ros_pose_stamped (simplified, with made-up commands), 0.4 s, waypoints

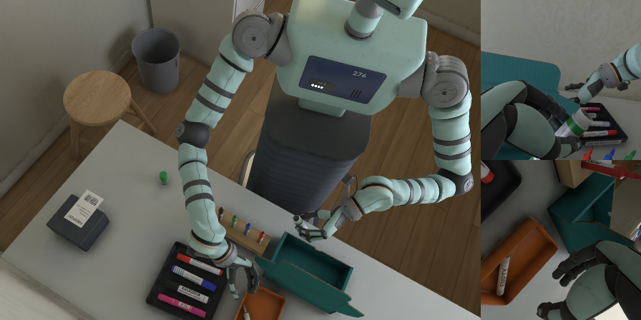R 587 -94 135, 78 37 -50, -60 68 -43, 32, tips 12 17 105, 18 61 106, 4 62 105. L 399 4 218, 0 -85 -53, -100 0 0, 16, tips 13 -24 105, 17 -52 106, 3 -53 105. Base. Camera 765 -155 1181, -46 -3 -89, -24 97 9
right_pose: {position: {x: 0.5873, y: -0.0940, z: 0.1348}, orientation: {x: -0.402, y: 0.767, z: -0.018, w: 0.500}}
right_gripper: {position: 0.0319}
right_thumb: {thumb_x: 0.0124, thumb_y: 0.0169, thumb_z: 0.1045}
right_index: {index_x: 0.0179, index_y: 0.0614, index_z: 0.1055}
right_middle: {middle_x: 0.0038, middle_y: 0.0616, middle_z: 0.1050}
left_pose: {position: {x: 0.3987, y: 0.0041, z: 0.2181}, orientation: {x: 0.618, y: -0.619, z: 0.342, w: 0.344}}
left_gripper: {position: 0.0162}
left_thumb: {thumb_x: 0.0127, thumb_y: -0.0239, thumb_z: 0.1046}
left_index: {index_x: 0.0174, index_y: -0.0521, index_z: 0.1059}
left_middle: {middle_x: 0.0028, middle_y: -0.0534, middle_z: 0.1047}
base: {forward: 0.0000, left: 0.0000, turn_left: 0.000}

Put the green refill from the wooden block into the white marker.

right_pose: {position: {x: 0.5834, y: -0.1314, z: 0.1528}, orientation: {x: -0.398, y: 0.770, z: -0.014, w: 0.499}}
right_thumb: {thumb_x: 0.0126, thumb_y: 0.0169, thumb_z: 0.1045}
right_index: {index_x: 0.0179, index_y: 0.0605, index_z: 0.1055}
right_middle: {middle_x: 0.0038, middle_y: 0.0617, middle_z: 0.1050}
left_pose: {position: {x: 0.3986, y: 0.0035, z: 0.2182}, orientation: {x: 0.619, y: -0.618, z: 0.345, w: 0.341}}
left_gripper: {position: 0.0003}
left_thumb: {thumb_x: 0.0156, thumb_y: -0.0434, thumb_z: 0.0978}
left_index: {index_x: 0.0172, index_y: -0.0365, index_z: 0.1002}
left_middle: {middle_x: 0.0031, middle_y: -0.0497, middle_z: 0.1032}
base: {forward: 0.0000, left: -0.0001, turn_left: 0.000}
